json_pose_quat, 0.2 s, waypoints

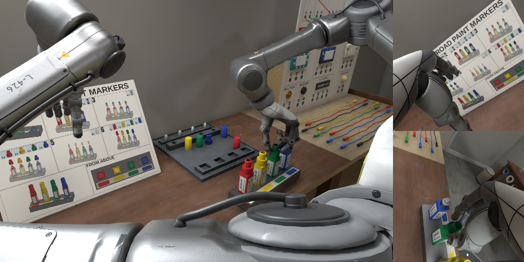R 474 -263 130, 0 1 -100, -53 -85 -1, 24, tips 15 31 135, 26 71 136, 6 72 135, -11 44 71. L 635 228 274, 0 0 -100, -100 0 0, 104, tips 9 10 133, 25 -112 135, 7 -113 135, -11 -113 131. Base. Camera 41 371 530, 70 -56 -44, -61 -79 3
{"right": {"position": [0.474, -0.263, 0.130], "rotation": [0.007, -0.961, 0.278, 0.002], "gripper": 0.024, "thumb": [0.015, 0.031, 0.135], "index": [0.026, 0.071, 0.136], "middle": [0.006, 0.072, 0.135], "ring": [-0.011, 0.044, 0.071]}, "left": {"position": [0.635, 0.228, 0.274], "rotation": [0.001, 0.707, -0.707, -0.001], "gripper": 0.104, "thumb": [0.009, 0.010, 0.133], "index": [0.025, -0.112, 0.135], "middle": [0.007, -0.113, 0.135], "ring": [-0.011, -0.113, 0.131]}, "base": [0.000, 0.000, 0.000]}

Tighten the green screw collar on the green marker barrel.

{"right": {"position": [0.473, -0.263, 0.131], "rotation": [0.003, -1.000, 0.028, 0.002], "thumb": [0.016, 0.031, 0.135], "middle": [0.007, 0.071, 0.135]}, "left": {"rotation": [0.000, 0.707, -0.707, -0.001]}}
